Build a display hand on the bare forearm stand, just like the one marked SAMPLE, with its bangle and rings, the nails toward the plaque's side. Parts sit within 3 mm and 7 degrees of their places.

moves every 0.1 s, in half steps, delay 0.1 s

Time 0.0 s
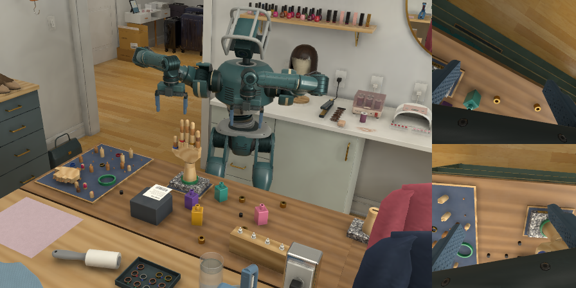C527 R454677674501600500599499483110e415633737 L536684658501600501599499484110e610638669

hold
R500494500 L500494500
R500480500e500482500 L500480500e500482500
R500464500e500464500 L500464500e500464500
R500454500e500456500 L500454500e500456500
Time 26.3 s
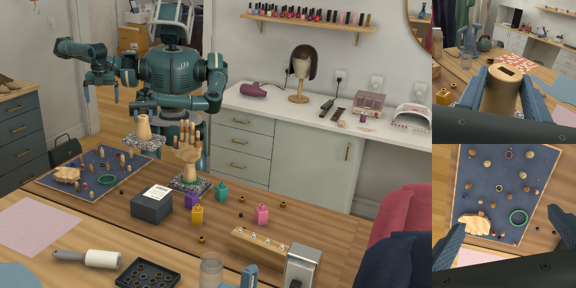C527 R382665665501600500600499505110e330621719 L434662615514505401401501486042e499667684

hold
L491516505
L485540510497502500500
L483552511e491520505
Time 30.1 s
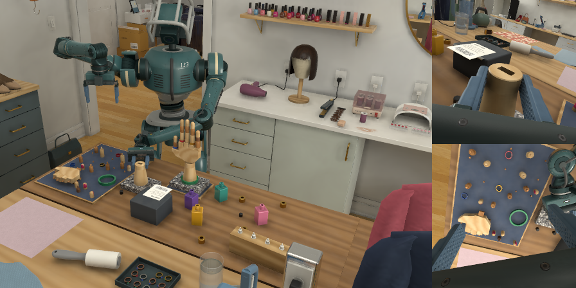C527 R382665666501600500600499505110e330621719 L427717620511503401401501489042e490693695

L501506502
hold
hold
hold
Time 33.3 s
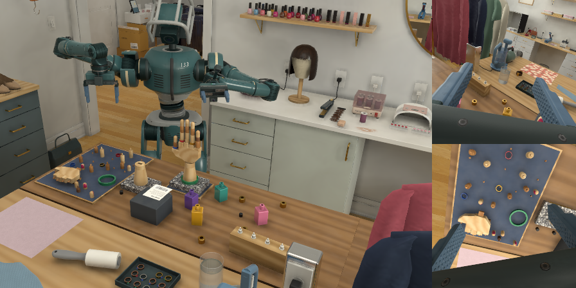C527 R382665666501600500600499505110e330621719 L505645630511504401401501489080e567661713

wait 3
L500500500
hold
L499502498501500502500
hold
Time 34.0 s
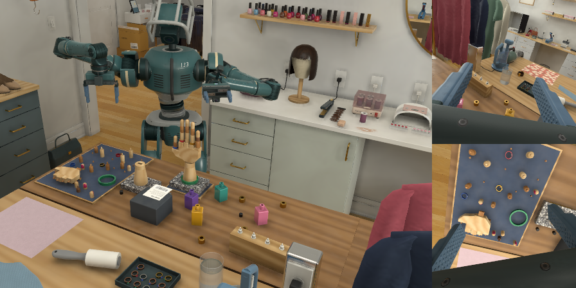C527 R382665666501600500600499505110e330621719 L505645630511504401401501489080e567661713

hold
hold
R505510481500500500478
R510522461
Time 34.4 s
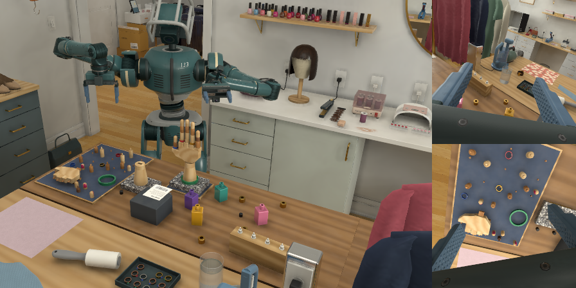C527 R382665664501600500600499505105e331621718 L505645630511504401401500489080e567661713

R513550446
R514576440
R514590440e526518456
R514592440e531520452
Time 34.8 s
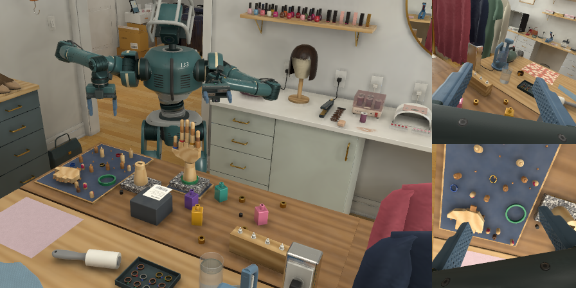C527 R385680652500600501600500505088e336624708 L505646630511504401401500489080e567661713

R514592440e531526452
R513594443e530530455
R513594446
R513594446
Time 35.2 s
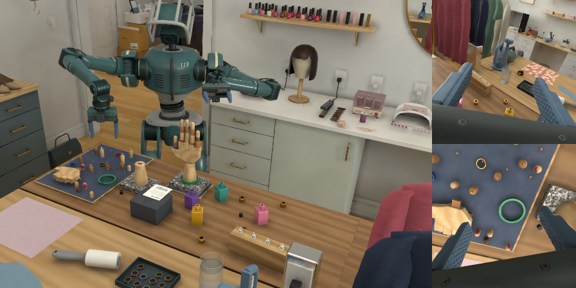C527 R387698641500600501600500505088e341628700 L505645630511504401401500489080e567661713

R513596446
R512596452
R510584461
R507564471 L500500500
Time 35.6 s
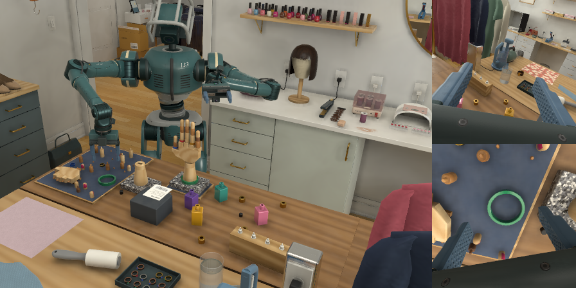C527 R389720629500600501600500505088e351641689 L505645630511504401401500489080e567661713

R503536485
R502512496e506498498
hold
hold
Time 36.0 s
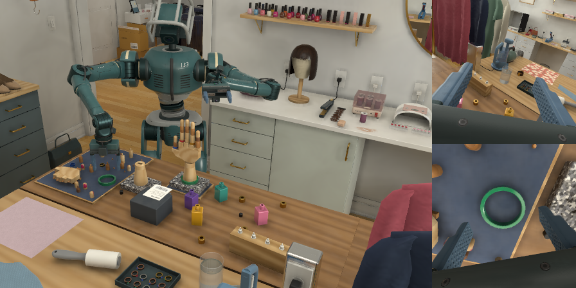C527 R390725628500600500600500505088e354643687 L505645630511504401401500489080e567661713

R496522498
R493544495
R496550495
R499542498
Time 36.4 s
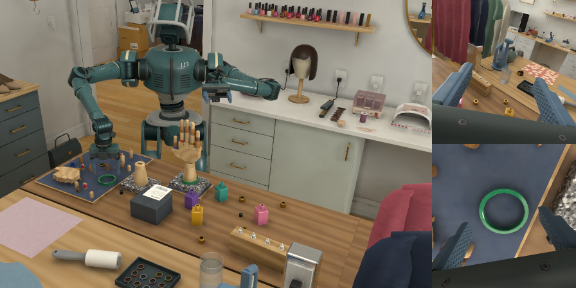C527 R389732627500600500600500505088e355647686 L505646630511504401401500489080e567661713

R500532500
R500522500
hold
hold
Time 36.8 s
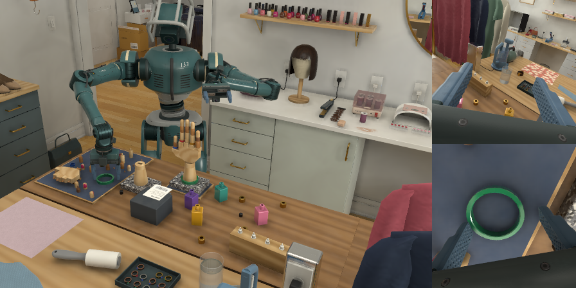C527 R389736627499600500600501505088e356649685 L505645630511504401401500489080e567661713

hold
R500482500
R500454500
R500436500
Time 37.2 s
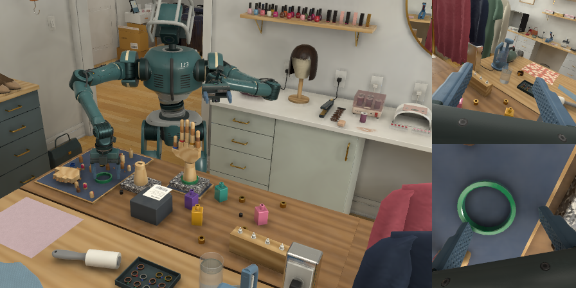C527 R389734627499600500600501505088e355648686 L505646630511504401401500489080e567661713

R501440502
R500464500
hold
R500500500
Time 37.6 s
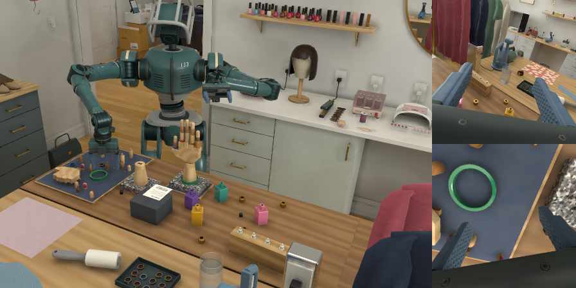C527 R389724627500600500600500505088e353643687 L505645630511504401401500489080e567661713

hold
R498498501
R489490509
R478484518
R464492529e464482526
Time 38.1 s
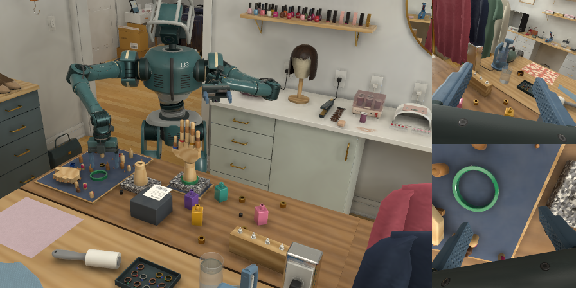C527 R387722629500600500600500505088e350642689 L505645630511504401401500489080e567661713

R455506536e457494530
R458516531e457510530
R470520524e468520521
R486514511e483516511
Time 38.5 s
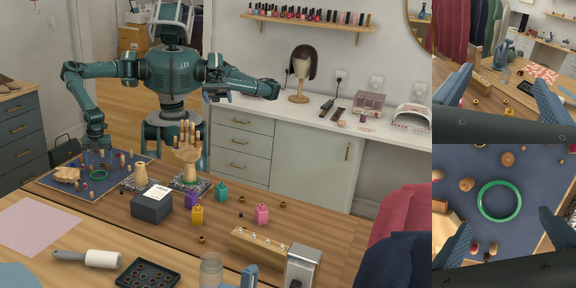C527 R379724635500600500600500505088e343642694 L505645630511504401401500489080e567661713

hold
hold
hold
R500524500
R500546500
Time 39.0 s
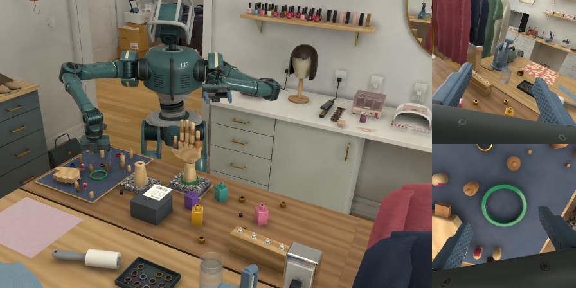C527 R378725636500600500600500505088e342644695 L505645630511504401401500489080e567661713

R500550500
R501542502
R501532502
R500520500
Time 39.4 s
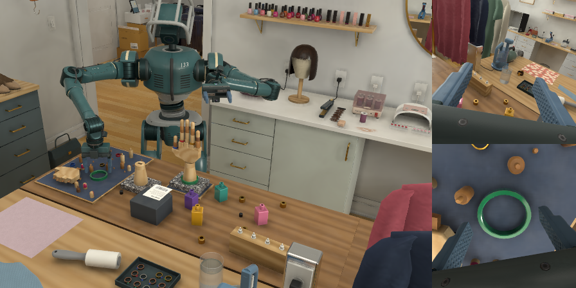C527 R378734636500600500600500505088e343648694 L505645630511504401401500489080e567661713

R500510500
hold
hold
R500500500500500500460
R500500500500500500460
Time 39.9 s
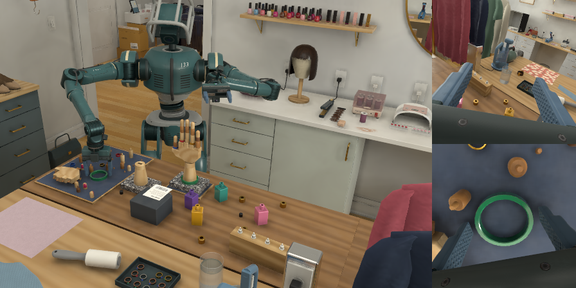C527 R378737636500600500600500505088e343650693 L505645630511504401401500489080e567661713

R500500500500500500460
R500500500500500500460
R500500500500500500490
R500500500502500499490
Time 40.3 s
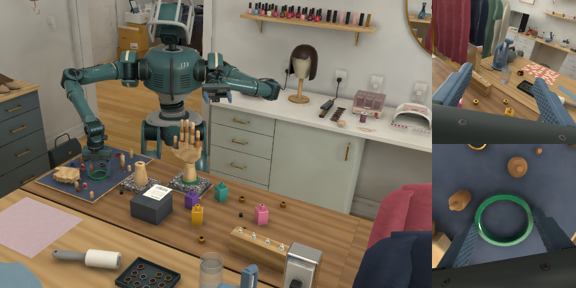C527 R378737636500600500600500505073e343650693 L505645630511504401401500489080e567661713

R500496500500500500490
R500478500500500500500
R503456497
R525440493
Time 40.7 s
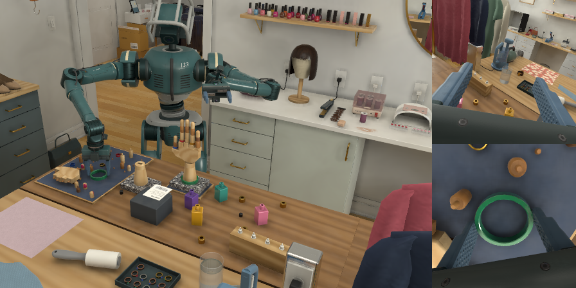C527 R378734636500600500600500505073e342648694 L505646630511504401401500489080e567661713

R548434487e524468486
R566436483e540468476
R573440479e549474471
R579446477e554478472
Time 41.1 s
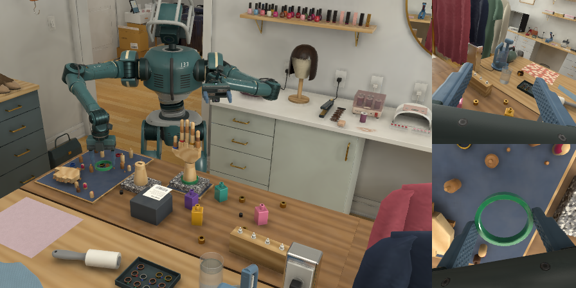C527 R389720633500600500600500505073e350641690 L505646630511504401401500489080e567661713

R582452477e560478472
R584456476
R585458475
R586464477500498500500
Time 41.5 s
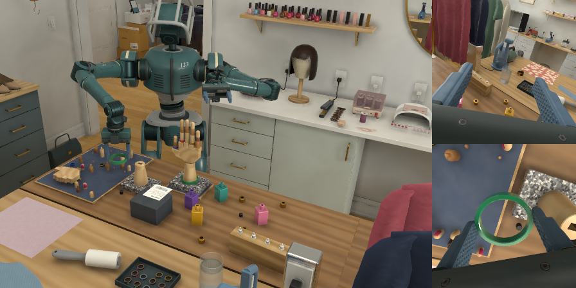C527 R405711628500600500600500504073e360638685 L505645630511504401401500489080e567661713

R585472478
R573486482
R553500486
R528504490
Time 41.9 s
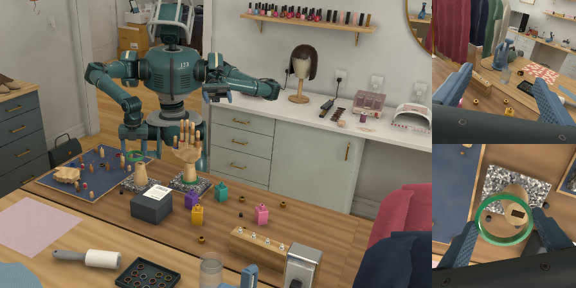C527 R423705623500600501600500505073e376638680 L505645630511504401401500489080e567661713

hold
hold
hold
R499518498
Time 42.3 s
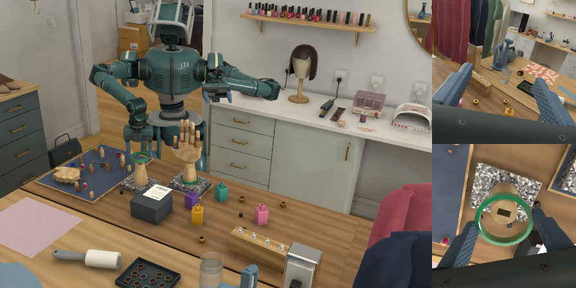C527 R426705622500600500600500505073e380639679 L505645630511504401401500489080e567661713

R499538498
R499548498
R500550500
R502556499
